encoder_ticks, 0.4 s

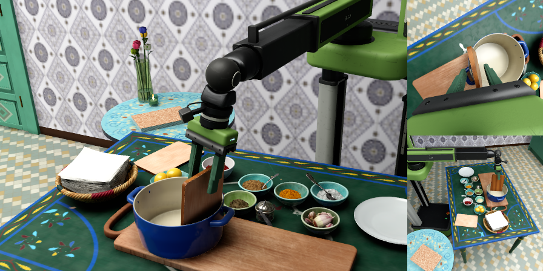R joints -8 259 -8 -80 8, 872 79 215, 20 -11 -97, 1 -99 11, 50. Torso joints 764. Camera 1572 763 800, -65 -63 -43, -67 74 -5
1958,259,1957,1143,2134,50,764

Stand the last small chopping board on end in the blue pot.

1955,234,1954,1161,2139,50,764
